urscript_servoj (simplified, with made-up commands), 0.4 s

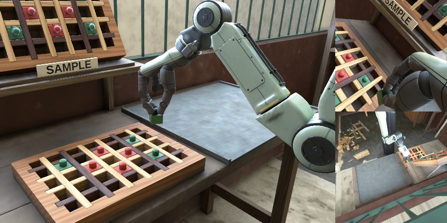R joints -44 5 130 7 -98 -8, 379 350 116, 1 1 -100, 57 82 1, 6, tips 20 44 148, 31 67 149, 8 69 150, -14 51 68. Torso joints 578. Base. Camera -332 433 393, 92 -14 -37, -15 -99 3
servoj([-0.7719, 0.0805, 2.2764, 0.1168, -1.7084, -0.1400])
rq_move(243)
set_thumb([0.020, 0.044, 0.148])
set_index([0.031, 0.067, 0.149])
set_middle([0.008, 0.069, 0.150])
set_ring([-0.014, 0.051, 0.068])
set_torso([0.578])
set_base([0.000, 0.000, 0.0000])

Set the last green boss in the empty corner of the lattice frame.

servoj([-1.0027, 0.0888, 2.2624, 0.0849, -1.6964, -0.0747])
rq_move(255)
set_thumb([0.018, 0.053, 0.146])
set_index([0.030, 0.065, 0.148])
set_middle([0.008, 0.063, 0.147])
